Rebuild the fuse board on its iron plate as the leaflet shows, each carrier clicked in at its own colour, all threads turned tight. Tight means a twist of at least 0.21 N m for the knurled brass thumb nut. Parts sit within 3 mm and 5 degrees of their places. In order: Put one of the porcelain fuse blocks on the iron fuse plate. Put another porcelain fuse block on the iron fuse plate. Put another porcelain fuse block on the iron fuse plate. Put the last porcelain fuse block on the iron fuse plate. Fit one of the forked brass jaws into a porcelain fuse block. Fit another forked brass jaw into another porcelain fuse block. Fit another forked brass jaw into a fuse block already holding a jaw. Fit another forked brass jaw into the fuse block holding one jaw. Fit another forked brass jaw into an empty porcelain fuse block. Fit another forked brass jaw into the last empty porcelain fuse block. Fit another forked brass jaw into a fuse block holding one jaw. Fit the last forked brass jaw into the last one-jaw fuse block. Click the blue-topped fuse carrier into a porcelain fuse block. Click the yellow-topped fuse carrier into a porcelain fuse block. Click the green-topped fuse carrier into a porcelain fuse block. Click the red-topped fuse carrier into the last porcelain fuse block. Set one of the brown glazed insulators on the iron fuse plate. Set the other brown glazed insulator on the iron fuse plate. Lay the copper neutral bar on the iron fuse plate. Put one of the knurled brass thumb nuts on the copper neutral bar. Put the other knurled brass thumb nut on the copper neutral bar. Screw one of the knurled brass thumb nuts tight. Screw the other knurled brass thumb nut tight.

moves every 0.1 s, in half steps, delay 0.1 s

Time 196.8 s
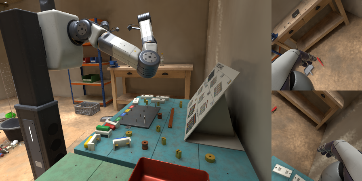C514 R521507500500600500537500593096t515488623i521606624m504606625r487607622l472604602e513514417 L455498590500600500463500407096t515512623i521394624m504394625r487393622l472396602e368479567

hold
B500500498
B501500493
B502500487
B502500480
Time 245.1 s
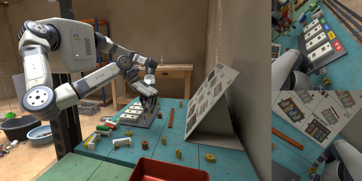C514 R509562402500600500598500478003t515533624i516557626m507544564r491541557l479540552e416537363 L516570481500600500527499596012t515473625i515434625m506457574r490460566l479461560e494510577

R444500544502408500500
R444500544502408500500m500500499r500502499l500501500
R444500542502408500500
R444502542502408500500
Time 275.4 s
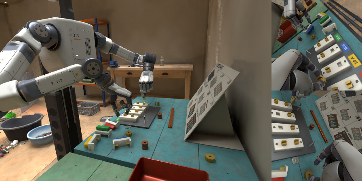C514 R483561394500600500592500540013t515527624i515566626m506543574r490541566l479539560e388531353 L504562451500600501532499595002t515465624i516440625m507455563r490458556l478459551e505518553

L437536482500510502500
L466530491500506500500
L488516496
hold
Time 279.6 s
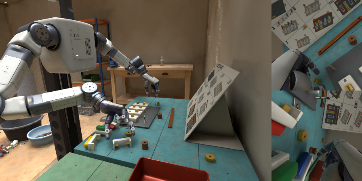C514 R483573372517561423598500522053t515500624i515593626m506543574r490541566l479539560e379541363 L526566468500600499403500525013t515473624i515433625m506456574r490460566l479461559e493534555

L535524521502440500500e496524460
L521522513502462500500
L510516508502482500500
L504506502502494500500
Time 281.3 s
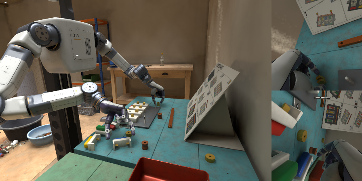C514 R483573372517561423598500522053t515500624i515593626m506543574r490541566l479539560e379541363 L533578472500600500401500485013t515473624i515433625m506456574r490460566l479461559e490540549

Lt500496500i500505500
Lt500496500i501505500
Li501505500
Lt500496500i501505500
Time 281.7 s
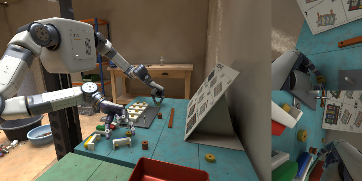C514 R483573372517561423598500522053t515500624i515593626m506543574r490541566l479539560e379541363 L533578472500600500401500485005t515468624i516440626m506456574r490460566l479461559e490540549

Lt500499499i500502499
Lt500495498i500506498m500500499r500500499l500500499
Lt500491497i501510496m500500497r500500497l501500497
L500498500t501490497
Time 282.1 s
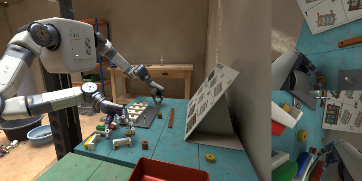C514 R483573372517561423598500522053t515500624i515593626m506543574r490541566l479539560e379541363 L533578472500600500401500485003t515467624i516442625m506456574r490460565l479461559e490540549

L498486500500502500500m500500497r500500497l501499497
L496470496500506500500m500500497r500500497l501499497
L485448487500522500500m500500497
L471430475500540500500m500500497r500500497l500500498
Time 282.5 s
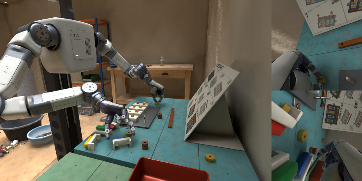C514 R483573372517561423598500522053t515500624i515593626m506543574r490541566l479539560e379541363 L532574471500600500401500488003t515467624i516443625m506456570r490460561l479460555e491538550

L454434462500562500500e525466517
L442452452502580500500m500500497r500499497l500500498
L436474446500588502500
L434490445500592502500m500500497l500499499
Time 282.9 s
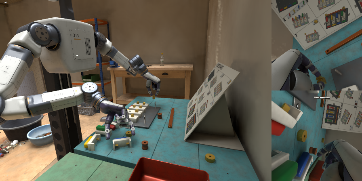C514 R483573372517561423598500522053t515500624i515593626m506543574r490541566l479539560e379541363 L522562463501600501406500534003t515467624i516443625m506456567r490459558l479460553e495532553

L434498445500592502500m500500497r499499499l500499499
L434500443498594500500
L434500443498594502500
L434502443498594502500m500499499r500499499l500499499e529476477
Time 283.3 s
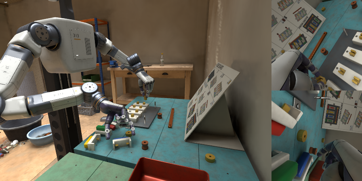C514 R483573372517561423598500522053t515500624i515593626m506543574r490541566l479539560e379541363 L508561451501600501447499585003t515467624i516442625m507456564r490458557l479459551e499528553

L434502443498592502500e532476461
L434504443498590502500
L440514448498582502500
L452526458498568502500
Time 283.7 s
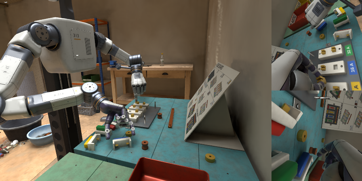C514 R483573372517561423598500522053t515500624i515593626m506543574r490541566l479539560e379541363 L495562440501600501508499600003t515467624i516442625m507455563r490457556l478458551e505525543

L467530471498546502500
L483524485500524500500
L494514494500510500500
hold
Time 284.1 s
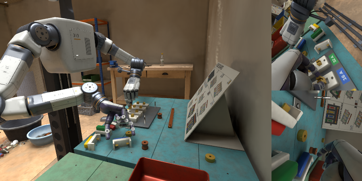C514 R483573372517561423598500522053t515500624i515593626m506543574r490541566l479539560e379541363 L489567435500600501536499593003t515467624i516442625m507455563r490457556l478458551e505526537

hold
L498500500
hold
R500504500 L500502500498498500500
R500510500 L500504500498494502500
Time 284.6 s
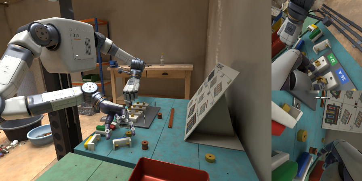C514 R483573372517561423598500522053t515500624i515593626m506543574r490541566l479539560e379541363 L489568435500600500537500593003t515467624i516442625m507455563r490457556l478458551e505526537

R500520500500502500500 L500510500498494502500
R502532500 L500514500
R502534500502502500500 L500518500
R502526500502502500500 L500520500
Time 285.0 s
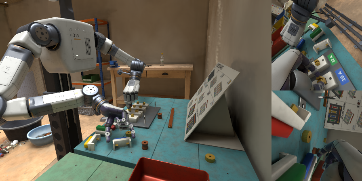C514 R483578372516561423598500521053t515500624i515593626m506543574r490541566l479539560e379542365 L489570435499600499534501594003t515467624i516442625m507455563r490457556l478458551e504527538

R500514500 L500518500
R500506500500502500500 L500512500
L500506500
hold
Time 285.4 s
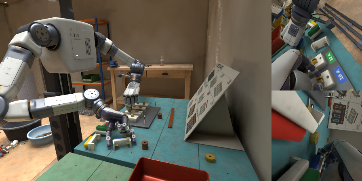C514 R483581372515562423598500519053t515500624i515593626m506543574r490541566l479539560e379543366 L489573435499600499534501594003t515467624i516442625m507455563r490457556l478458551e503528538

hold
R500500500500498500500t500505500i500496500 Lt501493498i501506498
Lt500498499i500502499
Rt500505500 Lt500501500i500499500
Rt500505500i500496500 Lt500503500i500497500
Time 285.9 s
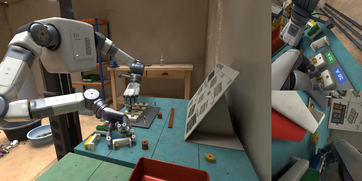C514 R483581372516562423598500520047t515504624i515589626m506543574r490541566l479539560e379543366 L489573435499600499534501594004t515467624i516442625m507455563r490457556l478458551e503528538

Lt500505500i499495500
Rt500504500i500496500 L500498500
Rt500499500i499496500 L500486500i499496500m500500501r500500501l500500501
Rt500499500i499501500 L502470502t500500501i500497500m500502503r500500503l500501504
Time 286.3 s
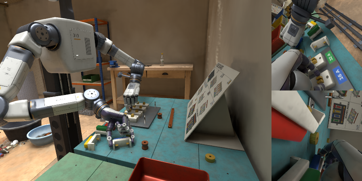C514 R483581372516562423598500520043t515507624i515586626m506543574r490541566l479539560e379543366 L489573435499600499534501594011t515472624i515437625m507455563r490457556l478458551e503528538

Rt501512500i501490500m500500499r500500499l500500499 L510452510m500501503r500501504l500501503
Rt501525498i502477498m500500497r500500497l500500497 L519440519t500500501m500501507r500502507l501502505
Rt502533494i503468494l501500497 L540452540i500499500m500500505l500500503
R500498502m500500497r500500497 L560474562500502500500t500501500m500500503r500501505l500500503
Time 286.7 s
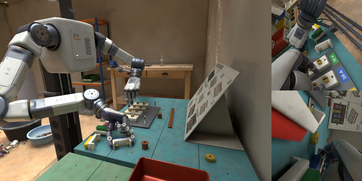C514 R483581371516562423598500520040t515509625i515584626m506543572r490541564l479539558e379543366 L492563437500600499534501594012t515472625i515434625m507456568r490459562l478460556e506523542

R500486502500502500500t502533494i503468493m500500497r500500497l501501497 L579492583m500500502r500500502l500500502
R502470504502502500500t502532494m500500497 L592496594r500500502
R505442518514506501500m500500497r500500497l500500498 L596500598502502500500m499500502
R509422536528510505500m500500497r500500497l500500498 L596500598m499500502l501500501
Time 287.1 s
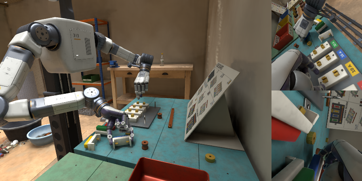C514 R483577372515563424598500519039t515509624i515583626m506544568r491540561l479540555e380543365 L508561455500600499535501594013t515473625i515433625m507457571r490460566l478460558e504516558

R516420561548518506500 L596502598m500500502
R519434583566524507500m500500497r499501498l500501498 L596502598m500500502
R522458601580530507500e578546557 L590502591502502500500l500501501
R522480605586530503500e561546572 L575500577e497476522
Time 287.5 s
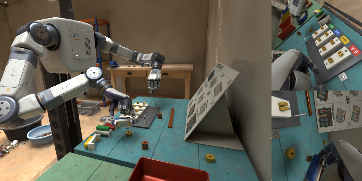C514 R486563390502591458600499502039t515509624i515583626m506544564r490541558l479540552e394549372 L530561477499600499536501593013t515473625i515433625m506457574r490460566l479460559e501511568

R520492605588532497500m500501498r500501499l500501499 L554498556
R518498603588532493500 L533498535
R516500603586532487500 L515500515
R514504602581530483500m500501500r500501499
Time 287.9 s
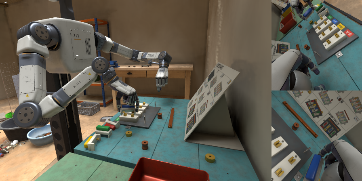C514 R491562414504598519598500480040t515509624i515583626m506545563r490542557l478541551e397559391 L538561485500600500537500593013t515473625i515433625m506457574r490460566l479461560e500509570

R512510590571528481500 L500500500
R509516572557522482500e438512556
R506520548537516487500e449502522
R503522524520508491500e466500511
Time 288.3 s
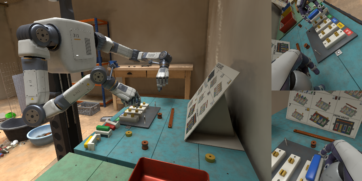C514 R493564430519582554594501465040t515509624i515583626m506545563r490542556l478541551e386562404 L538561485500600500537500593013t515473625i515433625m506457574r490460566l479461560e500509570

R500514508
hold
hold
R500500500500500500500
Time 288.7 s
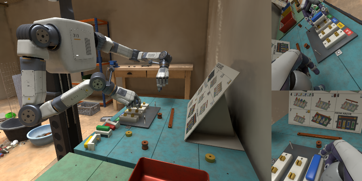C514 R493566432523579557593500463040t515509624i515583626m506545563r490542556l478541551e384563406 L538561485500600500537500593013t515473625i515433625m506457574r490460566l479461560e500509570

hold
R500502500
R502504498498500500500
R502508498
R502512498
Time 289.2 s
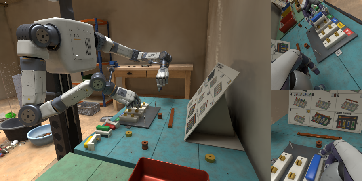C514 R494567432523579557593500463040t515509624i515583626m506545563r490542556l478541551e384563406 L538561485500600500537500593013t515473625i515433625m506457574r490460566l479461560e501509570

R500516500
R500516500
R500514500
R500510500
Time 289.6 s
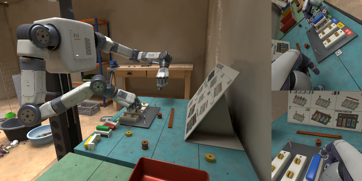C514 R494570432522579557593500463040t515509624i515583626m506545563r490542556l478541551e383563406 L538561485500600500537500593013t515473625i515433625m506457574r490460566l479461560e501509570

R500506500
hold
hold
R500508500500498500500
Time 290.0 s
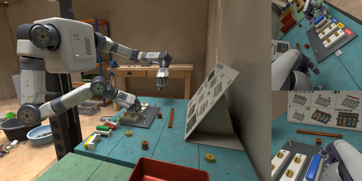C514 R494571432523579557593500463040t515509624i515583626m506545563r490542556l478541551e382563406 L538561485500600500537500593013t515473625i515433625m506457574r490460566l479461560e501509570

R500512500
R500518500500496500500
R500524500
R500528500500496502500
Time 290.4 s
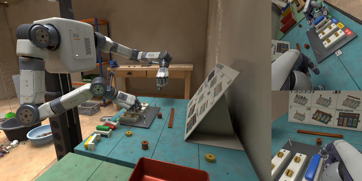C514 R494572432523578558594498465041t519508624i516582625m506545563r490542556l478541551e382562405 L538560485500600500537500593013t515473625i515433625m506457574r490460566l479461560e500509570

R500530502
R500530502498498504500
hold
R500524504
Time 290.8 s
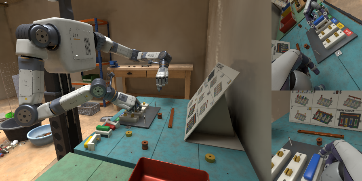C514 R494572432522578558594498466041t520508624i516582625m506545563r490542556l478541551e382562404 L538560485500600500537500593013t515473625i515433625m506457574r490460566l479461560e500509570

R500516504498502506500
R500508504498504504500
R500498504500506504500
R500494502
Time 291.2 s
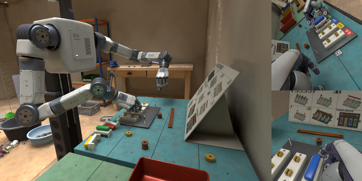C514 R494571432522579557593500464041t517508624i515583625m506545563r490542556l478541551e382562405 L538561485500600500537500593013t515473625i515433625m506457574r490460566l479461560e501509570

R500492502t501534494l500501500
R500492500
R500490500
Rt504534494
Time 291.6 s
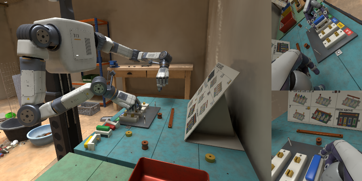C514 R494571432522579557593500464041t515508624i514583625m506545563r490543556l478542551e383563406 L538561485500600500537500593013t515473625i515433625m506457574r490460566l479461560e501509570

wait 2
Rt503517499i502484499
Rt500501500i501500500
Rt500498500i500502500
Rt500496500i500504500
Rt501491500i500510500m500499503r500499502l500499501
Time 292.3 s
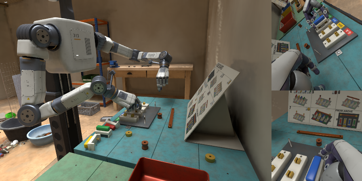C514 R494569432523579557593500464045t515505624i514585625m506545563r490543556l478542551e383562406 L538561485500600500537500593013t515473625i515433625m506457574r490460566l479461560e500509570

R498502500t500493500m500499506r500499504l501498505
R498490500t500497500l500499503
R498474498500502500500t500501500i501501500m500500506r500499506l501498505
R496460492498506500500m500500505l500499504
